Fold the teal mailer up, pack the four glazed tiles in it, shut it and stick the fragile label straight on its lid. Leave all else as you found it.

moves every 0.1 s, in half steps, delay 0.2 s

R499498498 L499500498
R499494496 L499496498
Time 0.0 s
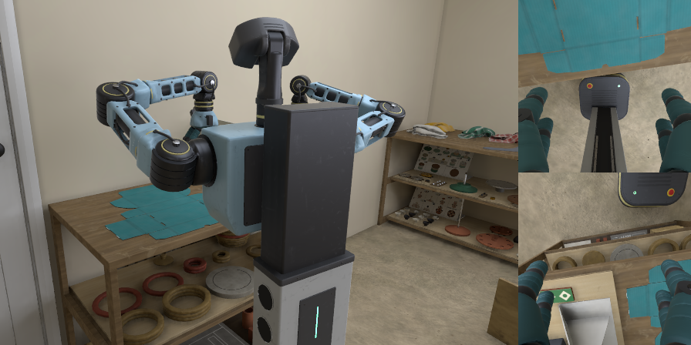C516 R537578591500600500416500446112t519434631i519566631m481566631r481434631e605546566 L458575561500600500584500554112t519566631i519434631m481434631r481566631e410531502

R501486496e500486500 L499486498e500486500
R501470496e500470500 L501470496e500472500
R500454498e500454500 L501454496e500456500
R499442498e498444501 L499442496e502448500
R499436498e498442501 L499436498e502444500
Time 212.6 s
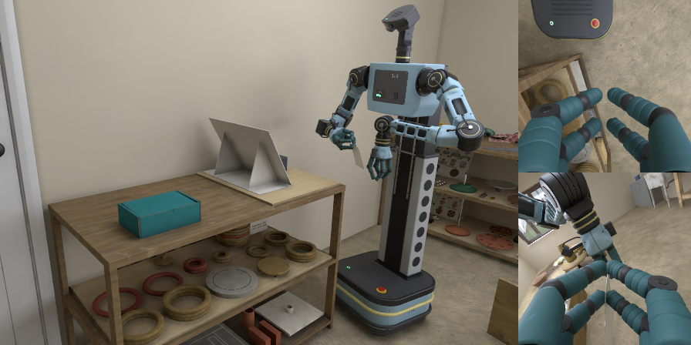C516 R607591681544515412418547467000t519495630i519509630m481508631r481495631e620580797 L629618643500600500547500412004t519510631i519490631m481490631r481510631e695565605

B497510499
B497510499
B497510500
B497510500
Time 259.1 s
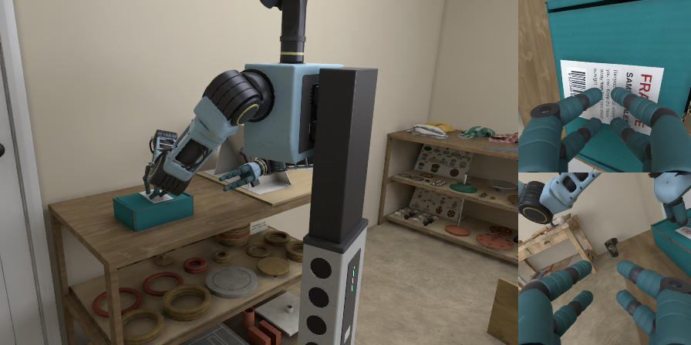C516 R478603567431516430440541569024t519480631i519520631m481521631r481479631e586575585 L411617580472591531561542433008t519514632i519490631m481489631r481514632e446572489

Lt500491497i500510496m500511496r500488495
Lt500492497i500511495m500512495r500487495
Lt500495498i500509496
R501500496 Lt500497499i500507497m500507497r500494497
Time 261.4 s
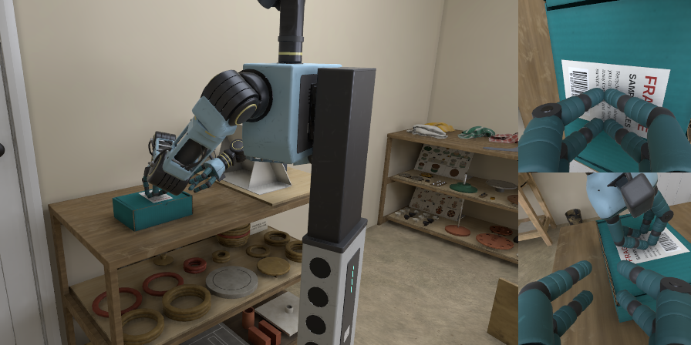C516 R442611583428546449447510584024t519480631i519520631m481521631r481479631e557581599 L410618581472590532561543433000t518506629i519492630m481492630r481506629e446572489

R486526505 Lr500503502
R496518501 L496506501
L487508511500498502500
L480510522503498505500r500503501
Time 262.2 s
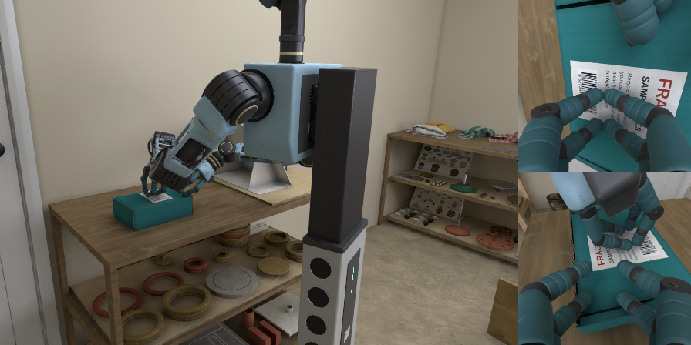C516 R433615587426552457449499586024t519480631i519520631m481521631r481479631e548582599 L408618583470590533561544434000t518506629i519491630m481491631r481506629e446570493

Rm500501501 L477506536506500508500
L479506530505500505500
L479506526505500505500
Rm500502501 L486506517
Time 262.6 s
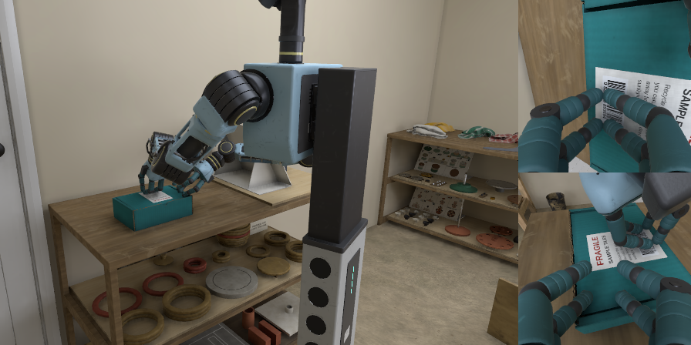C516 R433616587426552457449499586024t519480631i519520631m481520630r481479631e548582599 L403618590466587537559550437000t518506629i519491630m481491631r481506629e447567498

L489506510
Rm500503502
hold
hold
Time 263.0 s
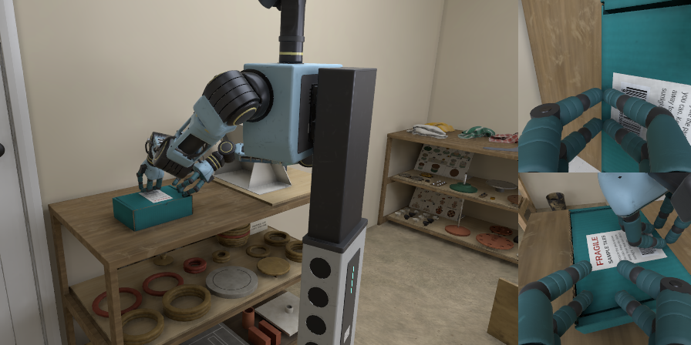C516 R433616587426552457449499586024t519480631i519520631m481519630r481479631e548582599 L401618594464585539558553438000t518506629i519491630m481491631r481506629e447564501

R498500500500500500500m500504502
hold
hold
hold
Rm500504501
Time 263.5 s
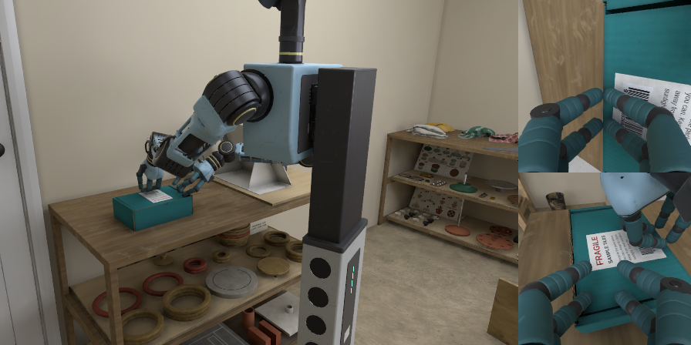C516 R433615588426552457449498586024t519480631i519520631m481519631r481479631e549582599 L401618594464585539558553438000t518506630i519491630m481491631r481507629e447564502

R500500498500500500500
Rm500504500
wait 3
Rt500489500i500511500m500513499r500489500 L501510496t500506502i500498501m500498501r500505502
Rt500482500i500518500m500522498r500483500 L506510493t500515503i500488502m500488502r500515503
Rm500523498 L515510481t500526502i500476501m500476501r500527502
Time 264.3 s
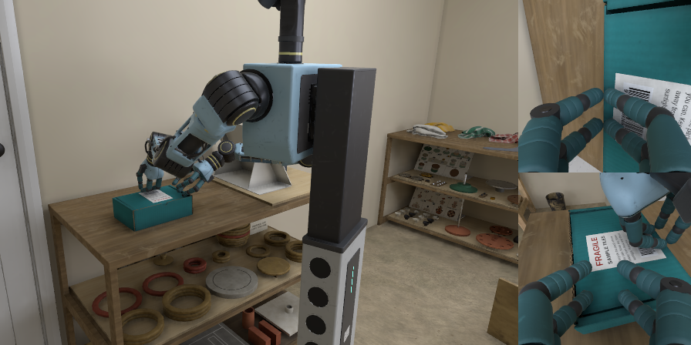C516 R433615588426552457449498586024t519480631i519520631m481523632r481479631e549582599 L401618594464585539558553438000t518506630i519491630m481491631r481507629e447564502

R502498500m500518498 L523506471497500497500t500526502i500474500m500474500r500531502
R518488502499500498500m500503500r500493500 L523490464t500533501r500533501
R538476503497500497500m500495501r500493500 L520470459495502497500t500533501r500533501
R574460493484498498500m500492501r500495500 L523448436490514498500t500531500r500531500
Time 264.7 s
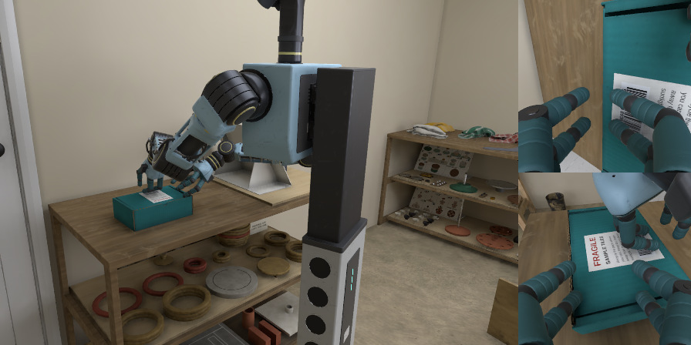C516 R433615588426552457449498586057t519463631i519536631m481545630r481467631e549582599 L402617593464585539558553438026t518515629i519473632m481473632r481515629e447567499

R604452475471494501500r500499500 L537438406486530499500t500523499i500498500r500524499
R627458448458490504500 L554452377480548499500t500504500r500503500
R634470427449488506500m500498500r500501500 L568484358472560497500t500491501r500492501
R635480417443488505500 L574512351468566497500t500487502r500488502
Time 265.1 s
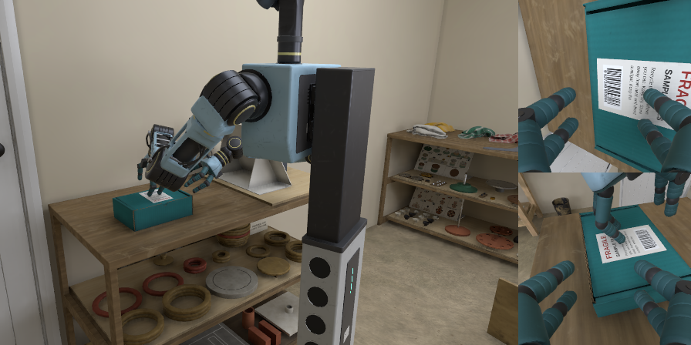C516 R443610587427550453449506586060t519462631i519538631m481540631r481461631e559580601 L406610583468587538554549432071t518550630i519463631m481463631r481548630e444571489

R630486418441488505500 L574524351466568496500r500491501e483498381
R611488430448490504500 L574526353466568496500
R589490443458492504500 L576526353466568494500t500498500
R556494464474494504500 L578526352465568494500
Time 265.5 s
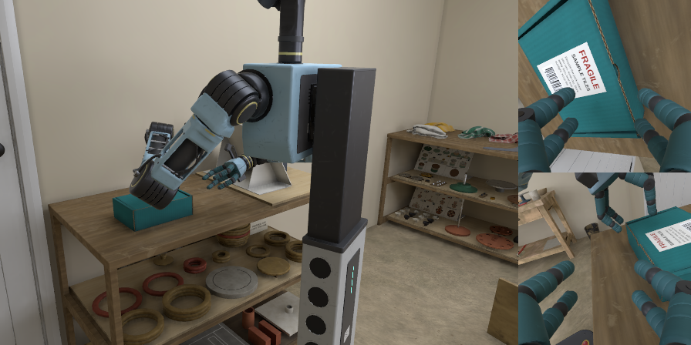C516 R466605574429530436443530577060t519462631i519538631m481538631r481461631e579576594 L419609559481593532525537410061t518540631i519462631m481462631r481540631e441573467

L576526352465568494500
L576526352465568494500
L575526357466566494500
L567522374470558495500
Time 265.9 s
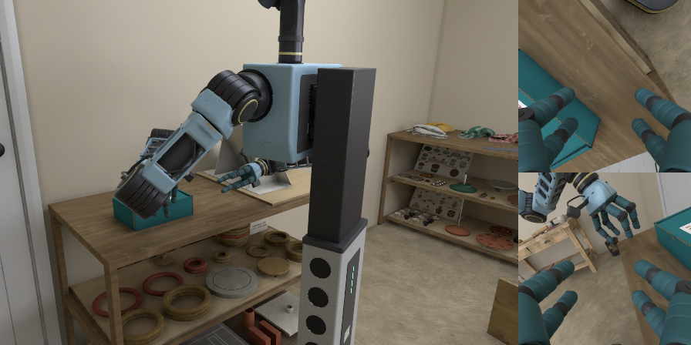C516 R478603567431516429440542568060t519462631i519538631m481538631r481461631e587574586 L431613534493598519487518402060t518538631i519462631m481462631r481538631e440570448

L554516400476548496500
L536510436484530496500
hold
hold
